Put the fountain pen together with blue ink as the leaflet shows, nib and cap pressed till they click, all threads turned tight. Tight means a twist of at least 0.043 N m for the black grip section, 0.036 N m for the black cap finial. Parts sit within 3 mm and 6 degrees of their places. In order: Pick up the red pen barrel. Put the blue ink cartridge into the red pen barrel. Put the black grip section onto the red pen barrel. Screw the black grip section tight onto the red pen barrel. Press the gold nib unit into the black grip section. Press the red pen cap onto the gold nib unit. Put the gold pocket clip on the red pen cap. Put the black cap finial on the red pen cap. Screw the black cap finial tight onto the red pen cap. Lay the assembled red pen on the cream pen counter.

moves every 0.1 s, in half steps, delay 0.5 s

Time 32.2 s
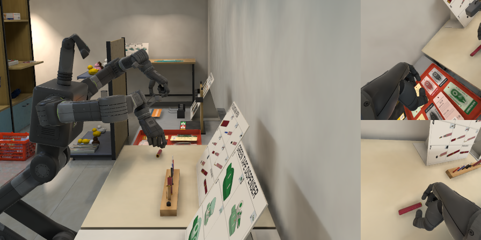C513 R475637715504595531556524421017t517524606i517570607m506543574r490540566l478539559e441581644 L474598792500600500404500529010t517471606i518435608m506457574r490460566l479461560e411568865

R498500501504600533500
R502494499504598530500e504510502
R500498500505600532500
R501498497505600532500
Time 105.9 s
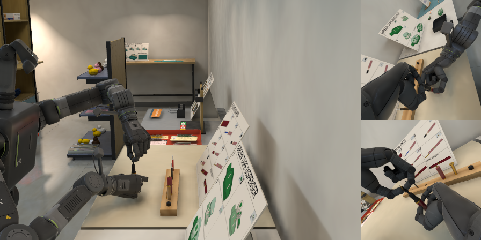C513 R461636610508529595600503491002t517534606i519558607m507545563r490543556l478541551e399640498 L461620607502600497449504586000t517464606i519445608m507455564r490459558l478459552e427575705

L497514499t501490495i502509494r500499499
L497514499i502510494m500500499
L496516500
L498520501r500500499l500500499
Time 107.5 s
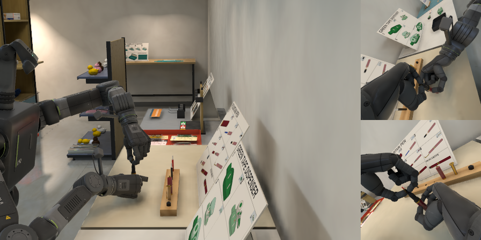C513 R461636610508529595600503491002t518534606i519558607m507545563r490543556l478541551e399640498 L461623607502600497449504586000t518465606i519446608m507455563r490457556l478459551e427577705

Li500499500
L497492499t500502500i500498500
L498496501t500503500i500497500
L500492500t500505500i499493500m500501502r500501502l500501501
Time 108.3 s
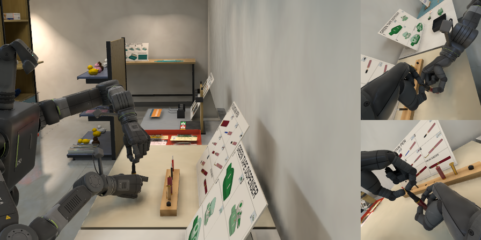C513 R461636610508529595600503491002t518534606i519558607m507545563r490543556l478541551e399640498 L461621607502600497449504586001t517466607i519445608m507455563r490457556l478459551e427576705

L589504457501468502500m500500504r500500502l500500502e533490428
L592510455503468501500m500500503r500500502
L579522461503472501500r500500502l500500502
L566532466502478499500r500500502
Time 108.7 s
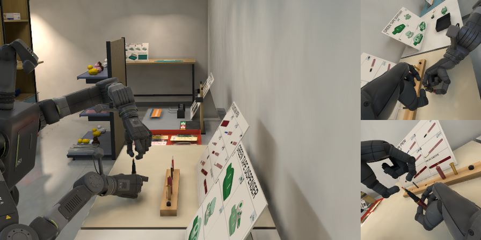C513 R461636610508530595600503491002t518534606i519558607m507545563r490543556l478541551e399640498 L463616607502600498444503583015t517475607i517433608m507456569r490459561l478461555e427574704

L553540475500482500500r500500502l501500502
L544540480499486498500
L526528489499492498500
Rt502520489 L510510496
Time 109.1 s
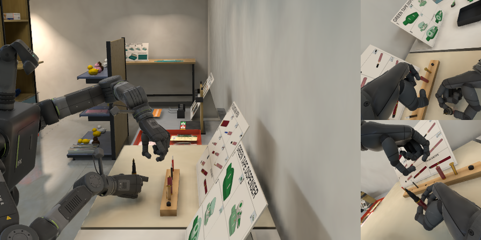C513 R461636610508529595600503491002t518534606i519558607m507545563r490543556l478541551e399640498 L481617598500600500428500569016t517475606i517432608m507457574r490459563l478461558e433571691

hold
hold
hold
hold
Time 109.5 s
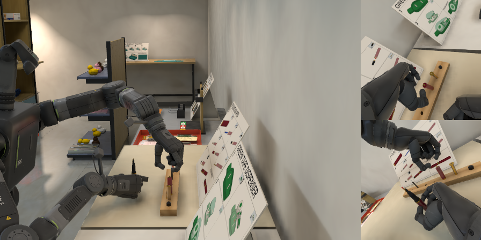C513 R461636610508529595600503491002t518534606i519558607m507545563r490543556l478541551e399640498 L491625593500600500420500560016t517475606i517432608m507457574r490459565l479461560e437574680

L499498503
hold
hold
hold
L498514501500498500500
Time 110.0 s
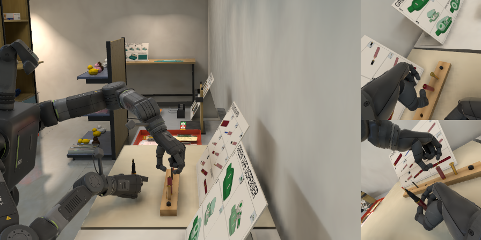C513 R461636610508529595600503491002t518534606i519558607m507545563r490543556l478541551e399640498 L492626593500600500420500560016t517475606i517432608m507457574r490459566l479461560e438575679

L498528501
L498536501
L498530501e502508496
L498524501e502508496
L498514501e500504500
L498508501500500500500
hold
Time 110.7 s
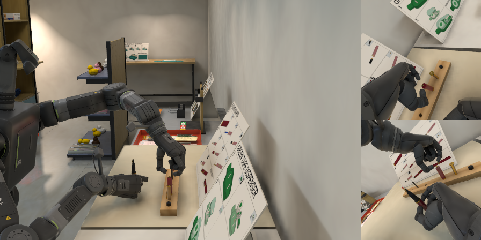C513 R461636610508529595600503491002t518534606i519558607m507545563r490543556l478541551e399640498 L492629593500600500419500559016t517475606i517432608m507457574r490459566l479461560e438577679

hold
Lt500495500i501505500
hold
Li501505500
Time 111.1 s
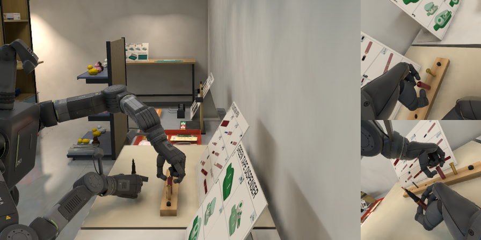C513 R461636610508529595600503491002t518534606i519558607m507545563r490543556l478541551e399640498 L492634593500600500419500559016t517475606i517432608m507457574r490459566l479461560e438578679

Lt500498500i500505500
Li500505500
Lt500498500i500505500
Lt500497500i501506500
Lt500500499i500502499
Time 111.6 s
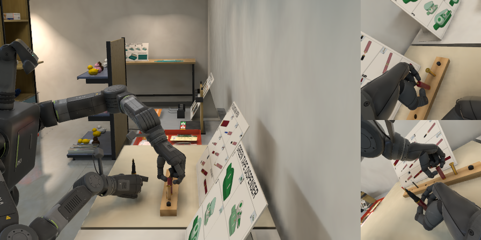C513 R461636610508529595600503491002t518534606i519558607m507545563r490543556l478541551e399640498 L492634593500600500419500559011t517471606i518435608m507457574r490459566l479461560e438578679

Lt501497498i501504497m500500498r500500499l500500498
Lt501494497i501506496m500500497r500500497
Lm500500497l501500497
Lt500493497i501508496m500500497r500500497
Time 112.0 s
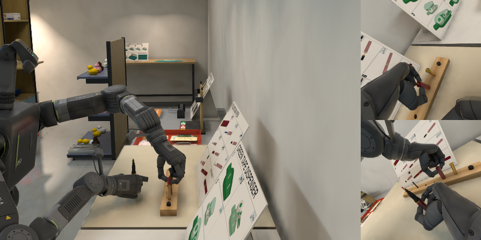C513 R461636610508529595600503491002t518534606i519558607m507545563r490543556l478541551e399640498 L492634593500600500419500559006t517469606i518440609m507457574r490459566l479461560e438578679

Lm500500497r500500497l501499497
Lm500500497
Lm500500497r500500497l500500498
L498496501m500500497l500500498
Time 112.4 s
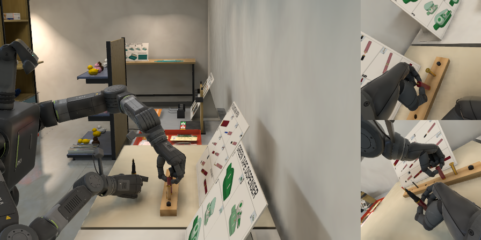C513 R461636610508529595600503491002t518534606i519558607m507545563r490543556l478541551e399640498 L492634593500600500419500559005t518468606i518442608m507456573r490459565l479461559e438578679

L498490501m500500497r500499497l500500498
L498480501
L498474501m500499497r500499498l500499498
L497470502
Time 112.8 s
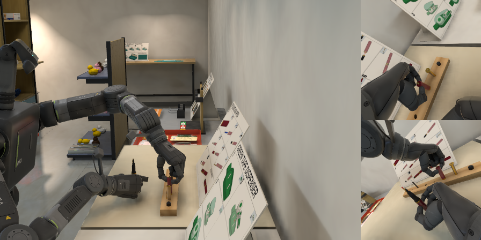C513 R461636610508529595600503491002t518534606i519558607m507545563r490543556l478541551e399640498 L492634593500600500419500559004t518467606i518441608m507456569r490459561l479460555e438578679

L490460506500504500500
L482446509500508500500r500499499l500499499
L475432513499512498500
L472426515499514498500
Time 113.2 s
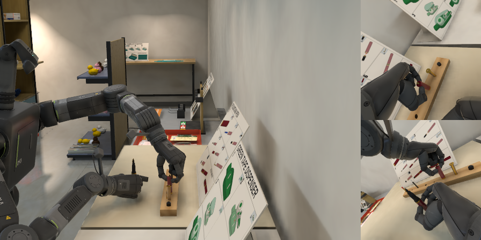C513 R461636610508529595600503491002t518534606i519558607m507545563r490543556l478541551e399640498 L492633593500600500419500559004t518467606i518441608m507456565r490459558l479460553e438578679

L468424517499514498500e483468527
L464426517499514498500e483470527
L451438523497520499500e479474539
L437458531497524499500e477488551
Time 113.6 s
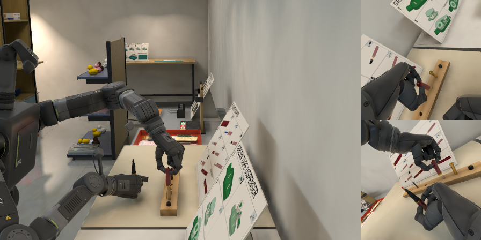C513 R461636610508529595600503491002t518534606i519558607m507545563r490543556l478541551e399640498 L490625594500600500421500561004t518467606i518441608m507455563r490458557l478459551e437575681

L427474538497526499500
L419494540499528498500
L422502538497526499500
L434506534497522499500
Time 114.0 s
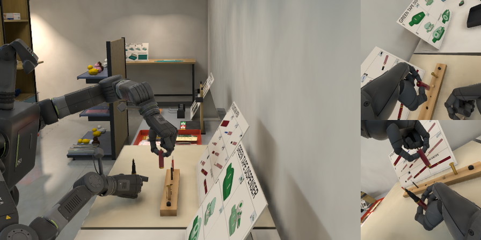C513 R461636610508529595600503491002t518534606i519558607m507545563r490543556l478541551e399640498 L484610597502600499427502568004t518467606i518441608m507455563r490458556l478458551e434568686

L459504521
L484502508500506500500
hold
L499498498
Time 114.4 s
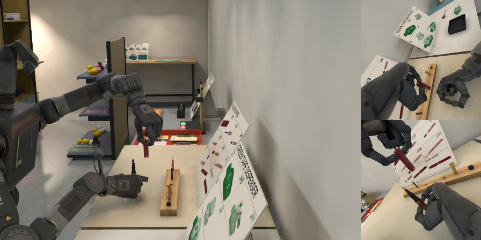C513 R461636610508529595600503491002t518534606i519558607m507545563r490543556l478541551e399640498 L471605603503600497440504580004t518467606i518441608m507455563r490458556l478458551e429568698

hold
hold
L498500501500500504500t500493497i502510495r499499500
L499502503501500509500t500491495i502512493
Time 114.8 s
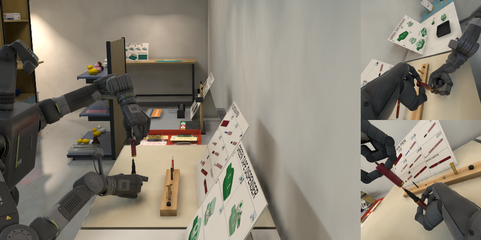C513 R461636611508529595600503491002t518534606i519558607m507545563r490543556l478541551e399640498 L462606608504600496448506585004t518467606i518441608m507455563r490458556l478458551e426571705

L499510503
L498520501t501490495
L497526499
L497526499
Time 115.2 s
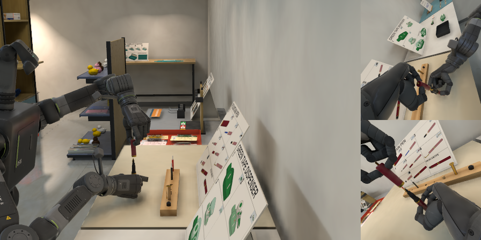C513 R461636610508529595600503491002t518534606i519558607m507545563r490543556l478541551e399640498 L462606608503600496449505586004t518467606i518441608m507455563r490458556l478458551e426571705

L498524501e499506506
L498522501
L498520501
L499518498
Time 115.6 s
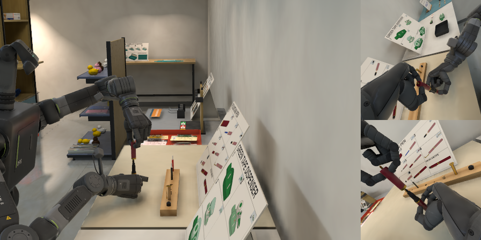C513 R461636610508529595600503491002t518534606i519558607m507545563r490543556l478541551e399640498 L462609608499600496449503586004t518467606i518441609m507455563r490457556l478458551e426572705

L500518500
L498518501
L498516501
L497512499
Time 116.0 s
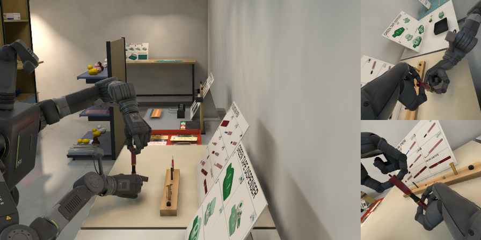C513 R461636610508529595600503491002t518534606i519558607m507545563r490543556l478541551e399640498 L462614608499600496449503586004t518467606i518441609m507455563r490457556l478458551e426574705

L497508499
L497508499
L498512501
L498514501
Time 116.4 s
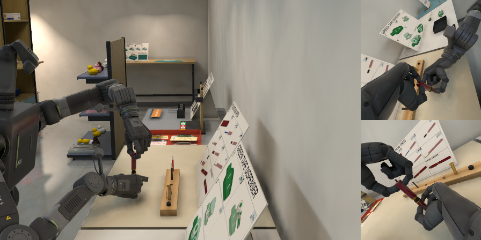C513 R461636610508529595600503491002t518534606i519558607m507545563r490543556l478541551e399640498 L462618608499600496449503586004t518467606i518441609m507455563r490457556l478458551e427576705

L498514501
hold
L498506501
L498500501
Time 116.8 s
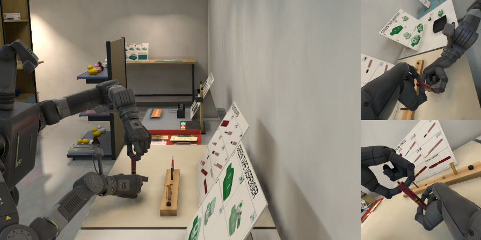C513 R461636610508529595600503491002t518534606i519558607m507545563r490543556l478541551e399640498 L462619608500600496449503586004t518467606i518441608m507455563r490457556l478458551e427576706

L498494501
L498490501
L498488501
hold
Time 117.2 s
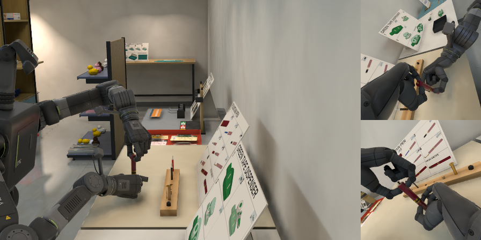C513 R461636610508529595600503491002t518534606i519558607m507545563r490543556l478541551e399640498 L462620608500600496449504586004t518467606i518441608m507455563r490457556l478458551e427577705

hold
hold
Lt500495498i501506497
L497492499t500500499i500500501
